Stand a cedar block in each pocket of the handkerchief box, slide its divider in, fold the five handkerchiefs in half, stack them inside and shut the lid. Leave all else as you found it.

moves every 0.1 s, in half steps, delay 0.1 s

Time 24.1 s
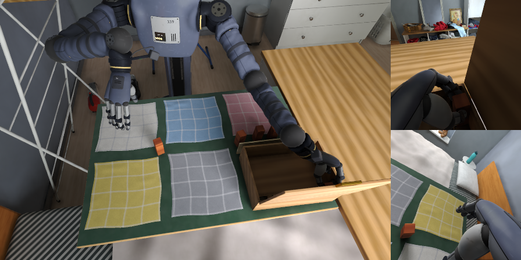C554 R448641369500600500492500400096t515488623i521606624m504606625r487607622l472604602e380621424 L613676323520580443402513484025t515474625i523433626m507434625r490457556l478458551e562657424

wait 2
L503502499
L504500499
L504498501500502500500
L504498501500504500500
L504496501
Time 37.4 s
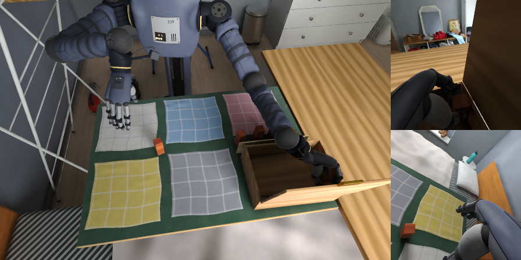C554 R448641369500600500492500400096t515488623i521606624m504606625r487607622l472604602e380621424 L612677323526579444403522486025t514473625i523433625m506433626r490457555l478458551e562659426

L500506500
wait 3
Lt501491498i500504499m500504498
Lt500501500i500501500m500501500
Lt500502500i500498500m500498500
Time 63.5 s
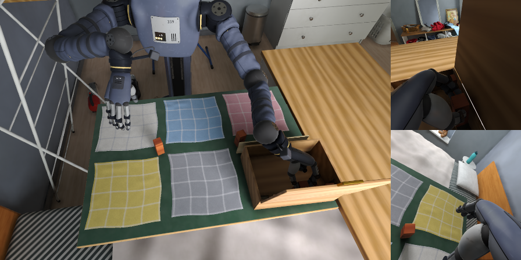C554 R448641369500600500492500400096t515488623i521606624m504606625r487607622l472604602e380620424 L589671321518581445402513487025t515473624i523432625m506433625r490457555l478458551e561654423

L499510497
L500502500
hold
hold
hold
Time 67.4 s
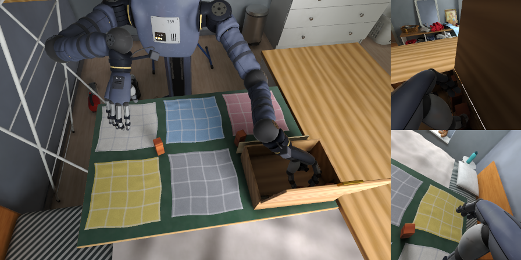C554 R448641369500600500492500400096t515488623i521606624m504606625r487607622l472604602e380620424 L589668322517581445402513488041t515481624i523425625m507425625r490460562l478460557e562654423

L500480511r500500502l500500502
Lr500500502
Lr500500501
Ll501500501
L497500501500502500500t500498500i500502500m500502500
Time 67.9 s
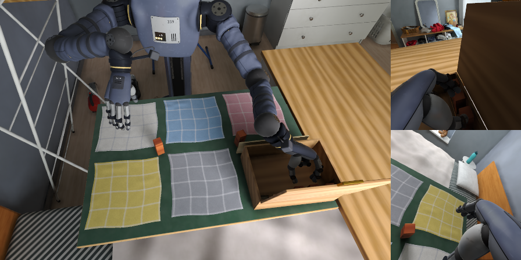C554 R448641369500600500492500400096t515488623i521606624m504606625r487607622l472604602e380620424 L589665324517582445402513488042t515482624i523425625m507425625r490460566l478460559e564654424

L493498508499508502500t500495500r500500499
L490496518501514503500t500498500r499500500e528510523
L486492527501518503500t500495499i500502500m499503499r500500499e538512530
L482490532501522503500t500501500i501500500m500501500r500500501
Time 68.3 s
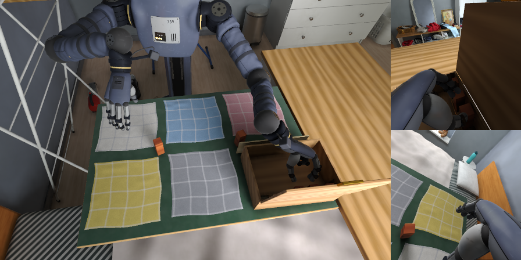C554 R448641369500600500492500400096t515488623i521606624m504606625r487607622l472604602e380620424 L587665325514582444401512494037t515478624i523427625m507427625r490460566l479460559e566655427

L480490533503524503500r501500500
L477490534502526505500i500499500
L476490538502530505500
L473490539502532505500r499500500
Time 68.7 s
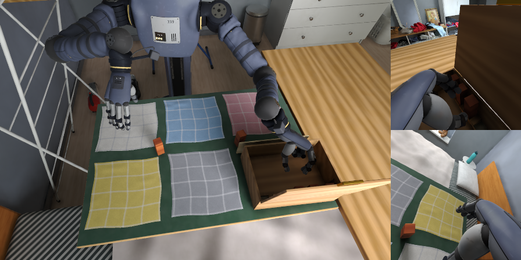C554 R448641369500600500492500400096t515488623i521606624m504606625r487607622l472604602e380620424 L582663332502583444401510511037t515479624i524427625m507428625r491460566l479460559e574658434

L473490539502532505500
L473490541502532505500
L473492541502532505500
L473492541502530505500
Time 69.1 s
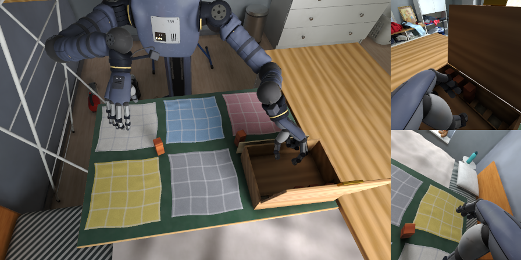C554 R448641369500600500492500400096t515488623i521606624m504606625r487607622l472604602e380620424 L576661341486583446406506534037t515479624i524427625m507427625r490460566l479460559e582660443

L473494541502530505500e536490542
L473496541503530503500
L473500541503530503500
L468504544502530505500
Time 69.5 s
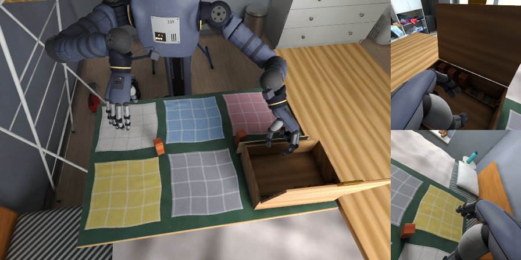C554 R448642369500600500492500400096t515488623i521606624m504606625r487607622l472604602e380621424 L570659350473584452416503554037t515479624i524427625m507427625r490460566l479460560e589659452

L466506547502532505500
L465508551502532505500
L462510552502534505500
L462514552502534505500
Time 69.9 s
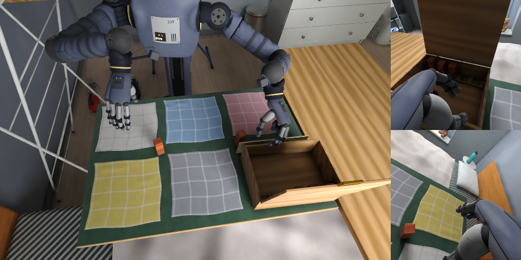C554 R448641369500600500492500400096t515488623i521606624m504606625r487607622l472604602e380621424 L562661360460583461430500572037t515479624i524427625m507427625r490460566l479460560e595657462

L463516551502532505500
L466518547502530505500
L471518541503526503500
L475520534503522503500
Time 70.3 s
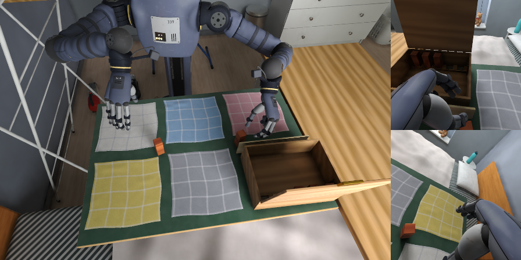C554 R448641369500600500492500400096t515488623i521606624m504606625r487607622l472604602e380621424 L553664371449582473449496586037t515479624i524427625m507427625r490460566l479460560e599655472

L481520525501516503500
L488522517501510503500
L494526506
L497532501
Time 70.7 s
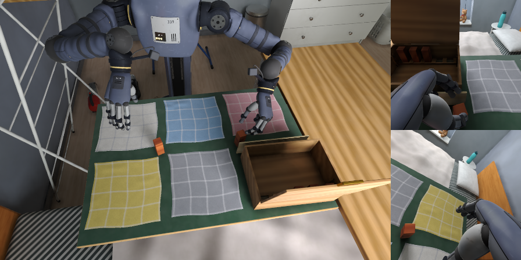C554 R448641369500600500492500400096t515488623i521606624m504606625r487607622l472604602e380621424 L549668377445581481460495592037t515479624i524427625m507427625r490460566l479460560e599657477

L500536500
L500538500
L500534500
L500526500
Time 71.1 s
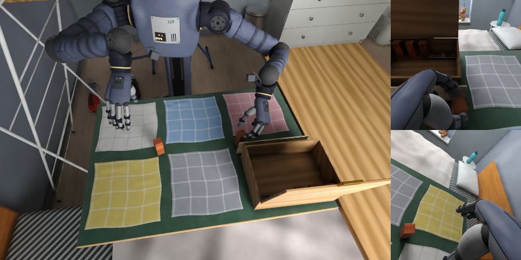C554 R448641369500600500492500400096t515488623i521606624m504606625r487607622l472604602e380621424 L549676377445581481460494592037t515479624i524427625m507427625r490460566l479460560e598660479

L499516502
hold
hold
hold
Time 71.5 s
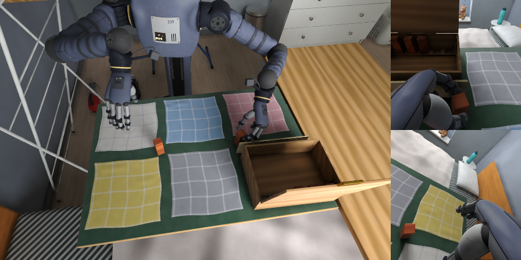C554 R448641369500600500492500400096t515488623i521606624m504606625r487607622l472604602e380621424 L549679377445581481460494592037t515479624i524427625m507427625r490460566l479460560e597662480

Lt500495500i500504500m500505500
hold
Li500504500m500505500
Lt500496500i500504500m500505500
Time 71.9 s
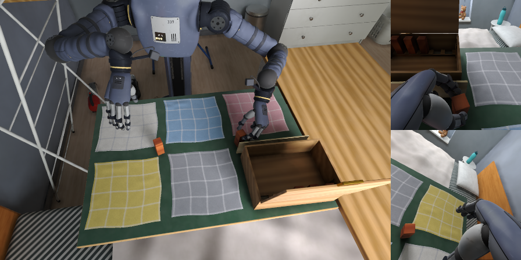C554 R448641369500600500492500400096t515488623i521606624m504606625r487607622l472604602e380621424 L549679377445581481460494592031t515476624i524430625m507431625r490460566l479460560e597662480

Lt500501500i500504500m499500500
Li500504500
Lt500498500i500499500m500502499
Lt500490498i500502499m500506498r500500499l500500499
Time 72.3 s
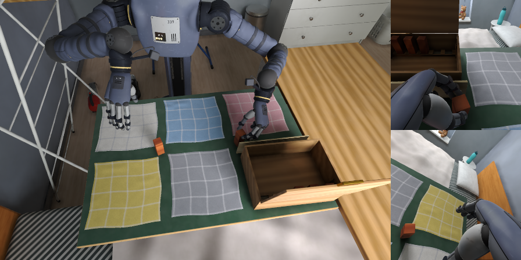C554 R448641369500600500492500400096t515488623i521606624m504606625r487607622l472604602e380621424 L549679377445581481460494592029t515477625i524433625m506432626r490460566l479460560e597662480

Lt501483496i499505498m500509497r500500497l500500497
Lt501481495i499508498m500509497
Lt501483495m500509497r500500497
Lr500500497l501499498
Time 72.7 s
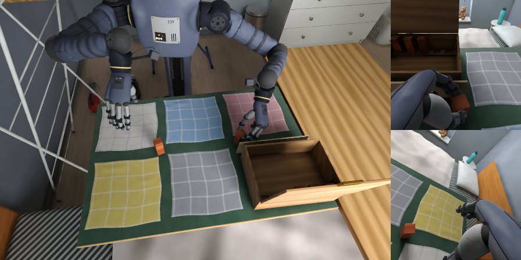C554 R448641369500600500492500400096t515488623i521606624m504606625r487607622l472604602e380621424 L549679377445581481460494592026t515474624i524433625m506433625r490460564l479460557e597662480

Ll501499498
Lt501484496m499510497r500500497l501499498
Lr500499497l500500498
L500494500
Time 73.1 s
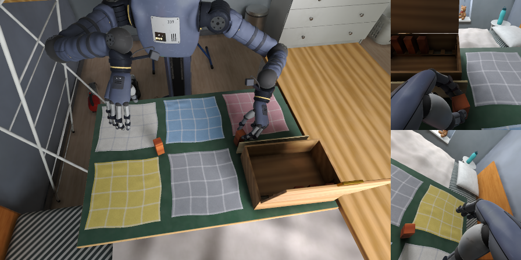C554 R448641369500600500492500400096t515488623i521606624m504606625r487607622l472604602e380621424 L549679377445581481460494592025t516473624i524433625m506433625r490460560l479459555e597662480

L499484502r500499497l500500498
L499472502500498500500
L499466504500496500500
L499460504500494500500r500499499l500499498
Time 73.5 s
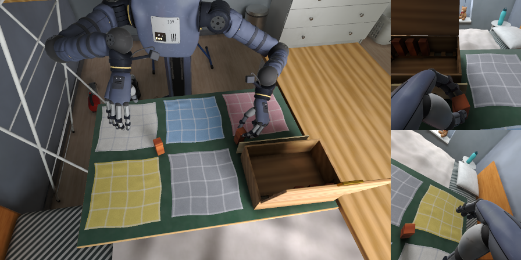C554 R448641369500600500492500400096t515488623i521606624m504606625r487607622l472604602e380621424 L549675377445581481459494591025t516474624i524433625m506434626r490459557l478459552e598661480

L499458502502494501500
L503454499502492501500
L506448496500486500500r500499499
L509440493499478502500
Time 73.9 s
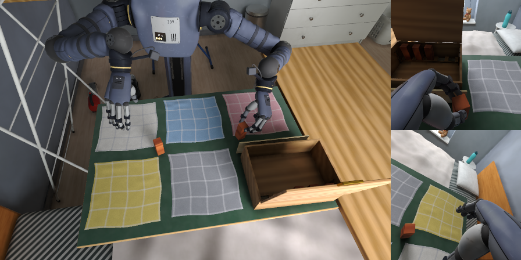C554 R448641369500600500492500400096t515488623i521606624m504606625r487607622l472604602e380621424 L549666378446581478454493589025t516474624i524433625m506434626r490458557l478458551e599657477

L514436486501470503500
L516444480501466503500
L517456476502464501500
L516474472501466503500
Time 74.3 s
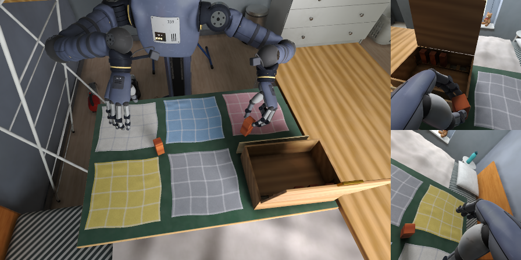C554 R448641369500600500492500400096t515488623i521606624m504606625r487607622l472604602e380621424 L552654374451581467436492576025t516474624i524433625m506434626r490458556l478458551e600651470

L515488465501466503500
L515498457501466503500
L515500446502466501500
L516502438502466501500
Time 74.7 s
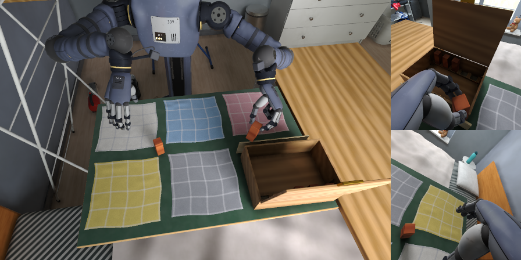C554 R448641369500600500492500400096t515488623i521606624m504606625r487607622l472604602e380621424 L556651365459580456419490558025t516474624i524433625m506434626r490458556l478458551e596653459

L516500431501466503500
L516500429501466503500
L517500428502466501500
L515500427500466500500
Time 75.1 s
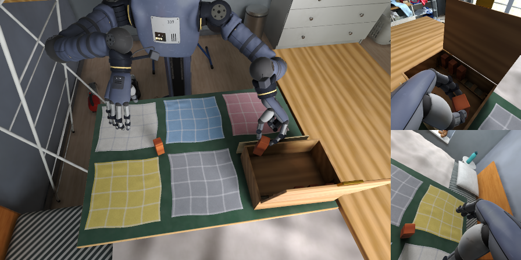C554 R448641369500600500492500400096t515488623i521606624m504606625r487607622l472604602e380620424 L560652350470581449407488536025t516474624i524433625m506434626r490458556l478458551e586655445

L515500429499468502500
L513502434499470502500
L511502440502472501500e453478452
L509508446502474501500e456476457
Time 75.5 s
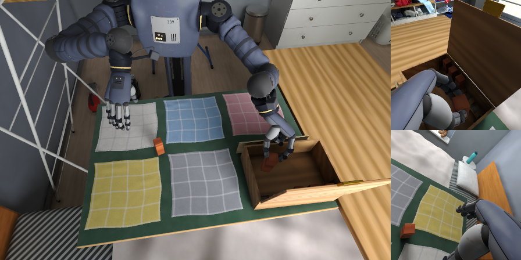C554 R448641369500600500492500400096t515488623i521606624m504606625r487607622l472604602e380621424 L564652335481581444402487514025t516474624i524433625m506434626r490458556l478458551e574653431

L505516451499476502500
L503530456499478502500
L502544458500478500500
L500552464500482500500
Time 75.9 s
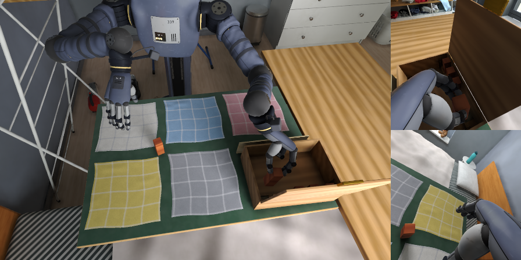C554 R448641369500600500492500400096t515488623i521606624m504606625r487607622l472604602e380621424 L565657325490581442401485496025t516474624i524433625m506434626r490458556l478458551e565649423

L498552470500486500500
L499546478
L499542485
L500538489
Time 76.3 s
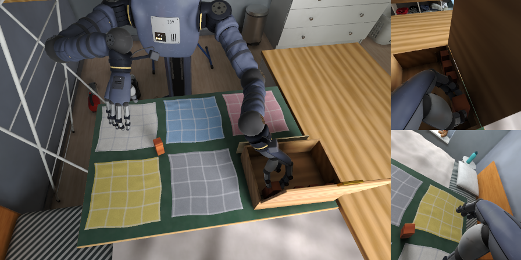C554 R448642369500600500492500400096t515488623i521606624m504606625r487607622l472604602e380621424 L565667319495581442402485488025t516474624i524433625m506434626r490458556l478458551e557650419

L499530491
L499520496
hold
L499502502500498500500
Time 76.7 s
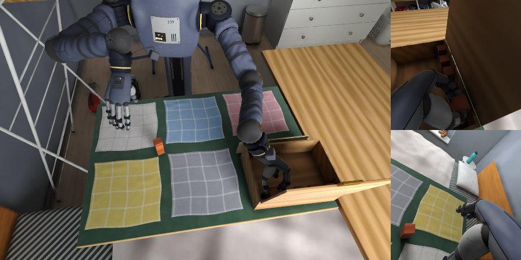C554 R448642369500600500492500400096t515488623i521606624m504606625r487607622l472604602e380621424 L565673317495581442402486488025t516474624i524433625m506434626r490458556l478458551e556652419

hold
hold
L502500501500502500500
hold
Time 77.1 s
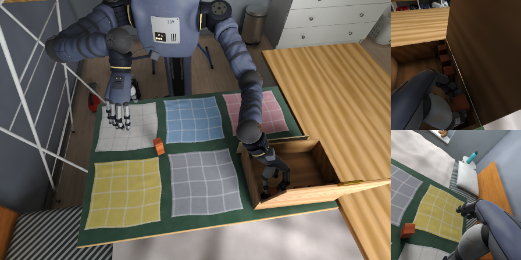C554 R448641369500600500492500400096t515488623i521606624m504606625r487607622l472604602e380621424 L565673317496581442402486487025t516474624i524433625m506434626r490458556l478458551e555652419

L504500501500502500500
L503500499
L502504501500502500500
L500504500
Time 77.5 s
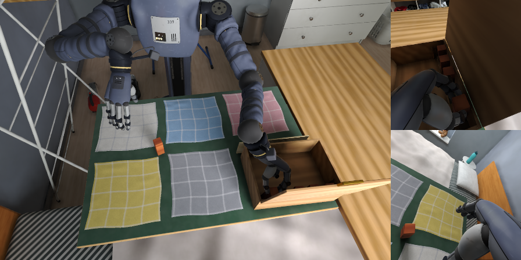C554 R448641369500600500492500400096t515488623i521606624m504606625r487607622l472604602e380621424 L566674317495581442402486489025t516474624i524433625m506434626r490458556l478458551e556652419

L500506500
L500508500
L500510500
L500508500
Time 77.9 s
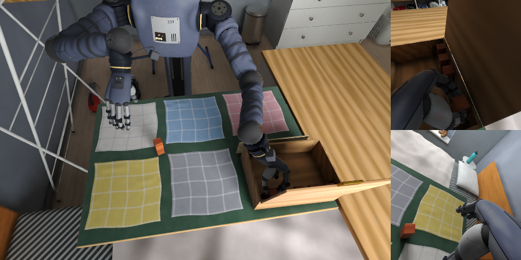C554 R448641369500600500492500400096t515488623i521606624m504606625r487607622l472604602e380621424 L566675317494581442402486489025t516474624i524433625m506434626r490458556l478458551e556653420

L499508502
L499506502
hold
L500500500
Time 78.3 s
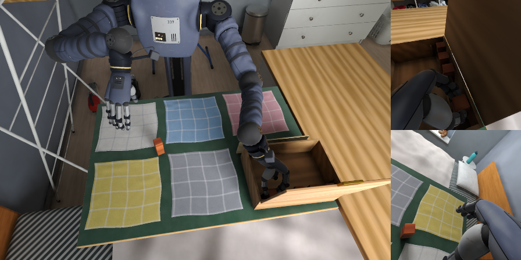C554 R448641369500600500492500400096t515488623i521606624m504606625r487607622l472604602e380621424 L566677317494581442402486489025t516474624i524433625m506434626r490458556l478458551e556654420

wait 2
Lt501488497i499505499m500508497
Lt500496499i500502500m500503499
Lt500501500i500499500m500499500
Lt500502500i500498500m500498500
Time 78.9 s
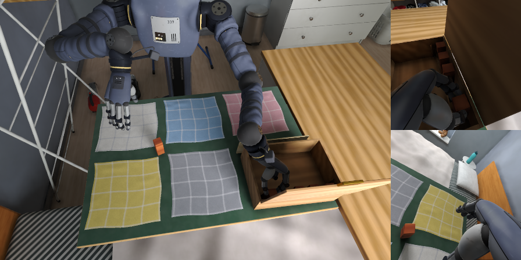C554 R448641369500600500492500400096t515488623i521606624m504606625r487607622l472604602e380621424 L566677317494581442402486489027t516475624i524433625m506433626r490458556l478458551e556654420

Lt500502500i500497500m500497500
Li500498500
Li500500499m500499500
L502500501i500500499m500499500r500502503l500501501
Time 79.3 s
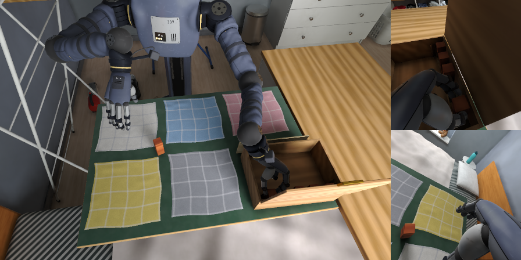C554 R448641369500600500492500400096t515488623i521606624m504606625r487607622l472604602e380621424 L566677317494581442402486489032t516477624i524430625m506430626r490458556l478458551e556654420

Lt500501500i500498500m500498500r500502506l501502505
L502498501l500502504
L500492500l501501506
L499486502r500500502
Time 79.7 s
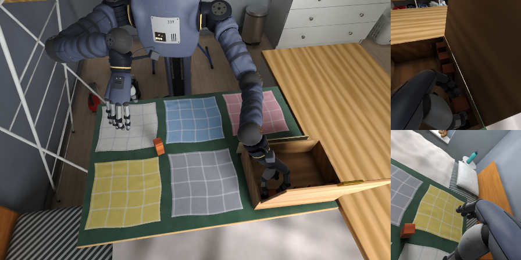C554 R448641369500600500492500400096t515488623i521606624m504606625r487607622l472604602e380621424 L566677317494581442402486489034t515478624i524429625m506429626r490460561l478460555e556654420

L499482502r500500502l501500504
L499478502r500500502l500500502
L499474502t500504500i500496500m500496499r500500502
L500468506r500500502e511486500
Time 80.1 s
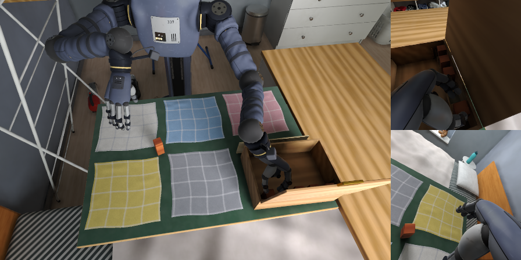C554 R448641369500600500492500400096t515488623i521606624m504606625r487607622l472604602e380621424 L566673318494581442402485489034t515478624i524429625m506428626r490460564l479461559e556652420

L498464512m500497500
L498464516
L497468516
L497480509
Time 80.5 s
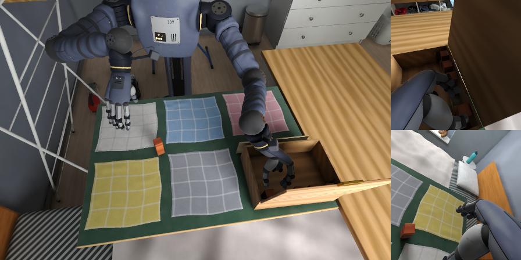C554 R448641369500600500492500400096t515488623i521606624m504606625r487607622l472604602e380621424 L566665320494581442402486489042t515481624i524425625m506425625r490460565l479461559e559650420

Lr500500501
hold
hold
R495498502 L488498511498506499500
R489498502 L474496520498514499500
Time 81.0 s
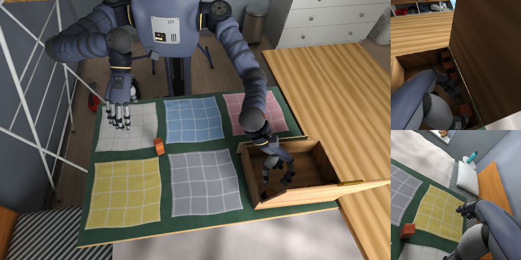C554 R448641369500600500492500400096t515488623i521606624m504606625r487607622l472604602e380621424 L565664321494581442402485489042t515482624i524425625m506425625r490460566l479461559e559650420

R483498505 L465494528499518497500
R482498504 L458492530499522497500
R479498505 L453494532497526497500
R477496505 L449492535497528497500
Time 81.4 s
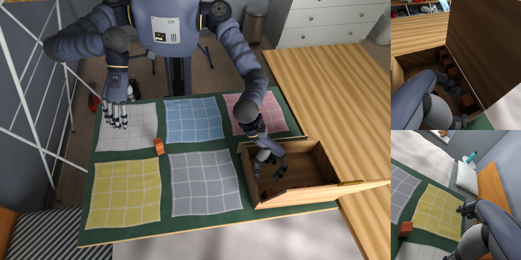C554 R445641370500600500492500400096t515488623i521606624m504606625r487607622l472604602e377621425 L558663326488581442401487502042t515482624i524425625m506425625r490460566l479461559e563654424

R476496507 L446492538498528495500e524512521
R475496506 L444490539498530495500
R476498507 L439492540499530496500
R477498505 L439492540499530497500
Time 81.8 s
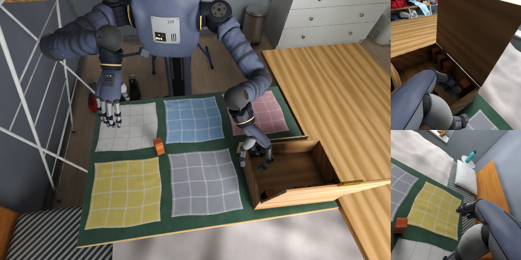C554 R440640371500600500492500400096t515488623i521606624m504606625r487607622l472604602e373621427 L546661334479580443403491522042t515482624i524425625m506425625r490460566l479461559e568658429

R477498505 L439494540497530497500
R479496505 L438494537497530497500
R483496505 L439496536499528496500
R484498503 L440496532499526497500e501502503
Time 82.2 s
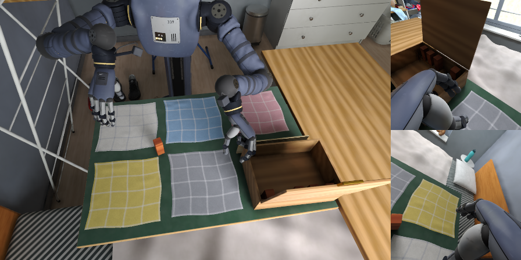C554 R436640372500600500492500400096t515488623i521606624m504606625r487607622l472604602e369621429 L533659342470580448410494543042t515482624i524425625m506425625r490460566l479461559e570661432

R487498502 L438500531499524497500e499502502
R489498502 L436500530499522497500
R490498503 L430504530499524497500
R489500502 L426504529497524497500
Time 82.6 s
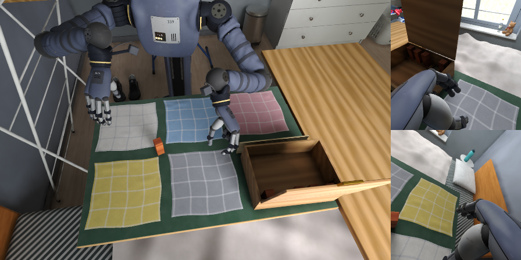C554 R433639372500600500492500400096t515488623i521606624m504606625r487607622l472604602e367621431 L519659349463580453419497558042t515482624i524425625m506425625r490460566l479461559e569662432

R489500502 L422506530497526497500
R490498503 L421508531497526497500e478508490
R490498503 L419508531499524497500e477506488
R490498503 L419510531499522497500
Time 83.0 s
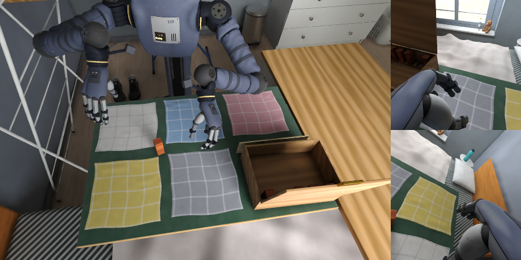C554 R430639373500600500492500400096t515488623i521606624m504606625r487607622l472604602e365621432 L502661356457580459431500572042t515482624i524425625m506425625r490460566l479461559e565664430

R490498503 L422512528499522497500
R493500502 L425514526499522497500
R493500502 L430514524499520497500
R495498502 L435514522499518497500
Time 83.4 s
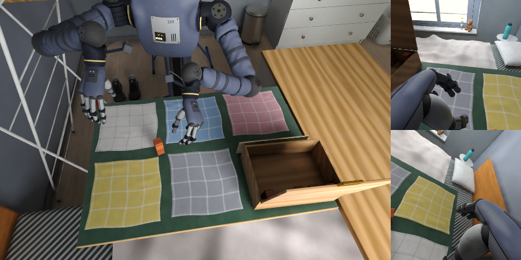C554 R428639373500600500492500400096t515488623i521606624m504606625r487607622l472604602e364621433 L485663362452581465444502583042t515482624i524425625m506425625r490460566l479461559e558666428

R496498501 L445514517499514497500e475504491
R496498501 L453516513499512497500
L465518509498508499500
L475520506
